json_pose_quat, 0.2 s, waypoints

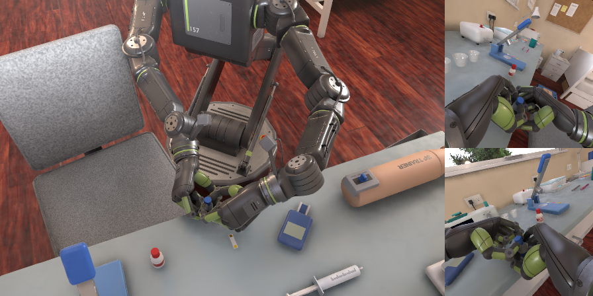R 663 283 15, 22 81 -54, 97 -16 16, 4, tips 20 34 106, 18 61 107, 6 46 61, -10 43 56, -22 41 51. L 662 263 39, -6 -83 -56, -99 10 -3, 4, tips 19 -32 107, 18 -57 108, 7 -45 63, -10 -43 56, -22 -42 51. Camera 1031 474 720, -59 -27 -76, -41 91 -1
{"right": {"position": [0.663, 0.283, 0.015], "rotation": [0.254, -0.642, -0.598, -0.408], "gripper": 0.004, "thumb": [0.020, 0.034, 0.106], "index": [0.018, 0.061, 0.107], "middle": [0.006, 0.046, 0.061], "ring": [-0.010, 0.043, 0.056], "little": [-0.022, 0.041, 0.051]}, "left": {"position": [0.662, 0.263, 0.039], "rotation": [0.340, 0.587, -0.658, 0.326], "gripper": 0.004, "thumb": [0.019, -0.032, 0.107], "index": [0.018, -0.057, 0.108], "middle": [0.007, -0.045, 0.063], "ring": [-0.010, -0.043, 0.056], "little": [-0.022, -0.042, 0.051]}}

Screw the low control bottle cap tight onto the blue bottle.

{"right": {"position": [0.662, 0.284, 0.015], "rotation": [0.253, -0.641, -0.599, -0.407], "gripper": 0.000, "thumb": [0.020, 0.054, 0.093], "index": [0.022, 0.043, 0.097], "middle": [0.006, 0.045, 0.063], "little": [-0.021, 0.041, 0.051]}, "left": {"position": [0.661, 0.262, 0.039], "rotation": [0.340, 0.587, -0.659, 0.325], "gripper": 0.008, "thumb": [0.019, -0.028, 0.108], "index": [0.018, -0.060, 0.108], "middle": [0.007, -0.045, 0.062], "ring": [-0.011, -0.043, 0.056], "little": [-0.021, -0.041, 0.051]}}
